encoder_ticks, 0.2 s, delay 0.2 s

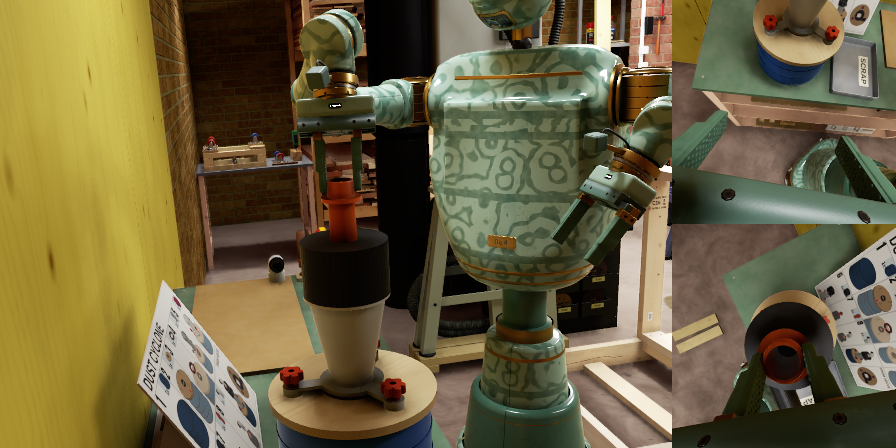R joints 93 12 -62 62 114 -120 54, 599 -70 1270, 24 17 -96, 55 -84 -1, 37. L joints 95 75 -98 135 95 -57 25, 393 207 1153, 38 -47 -80, -79 -62 -1, 110. Torso joints 463. Base. Camera 1347 446 1436, -79 -56 -24, -56 82 -6
3101,2182,1340,2751,3340,677,2665,37,3129,2906,931,3579,3131,1398,2334,110,463,0,0,2048

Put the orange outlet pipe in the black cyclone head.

3083,2187,1338,2762,3325,692,2659,25,3129,2906,932,3578,3132,1397,2333,110,462,0,0,2048
